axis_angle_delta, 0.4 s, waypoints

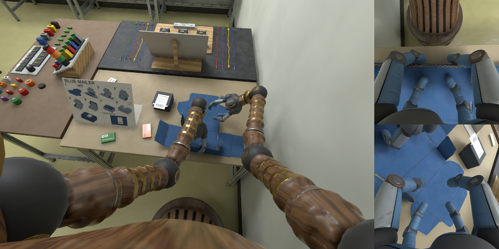R 741 -67 109, -1 69 -72, 100 6 4, 74, tips 0 -47 179, 47 0 179, 0 47 179, -48 0 179. L 512 32 33, -47 -1 -88, -64 70 33, 70, tips 0 46 179, 47 0 179, 2 -43 178, -44 4 178. Base. Camera 97 10 1020, 49 8 -87, 16 -99 0

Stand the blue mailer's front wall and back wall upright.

right position: -0.7 0.7 -2.8; rotation: 0.71 0.42 -0.57 5.8; gripper: 7.4; thumb: 0.0 -0.1 0.0; index: 0.0 0.0 0.0; middle: 0.1 0.0 0.0; ring: 0.0 0.0 0.0
left position: 0.0 0.1 -1.3; rotation: -0.02 0.98 -0.19 1.1; gripper: 9.8; thumb: 0.0 -0.2 0.0; index: 0.1 0.1 0.0; middle: -1.9 -3.1 0.4; ring: -2.7 -2.6 0.3
base: 0.0 0.0 0.0
